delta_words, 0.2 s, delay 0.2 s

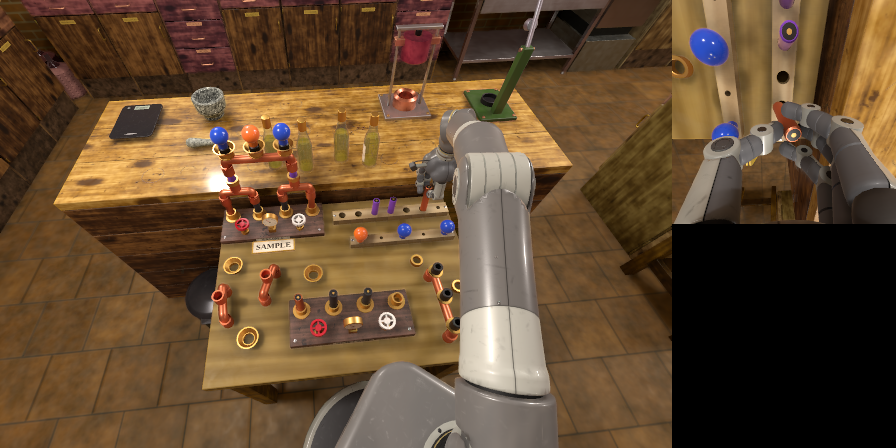R 319 791 686, -1 100 7, -10 -7 99, 16, tips 0 -12 172, 30 5 172, 0 28 180, -30 5 172. Base. Head 32 55. Camera 922, 0 82 57, 100 0 0

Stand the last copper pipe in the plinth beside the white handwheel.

R left 20 up 65 near 52 close 15t500514495i500499501m500471490r500499501 B500500500 E499500
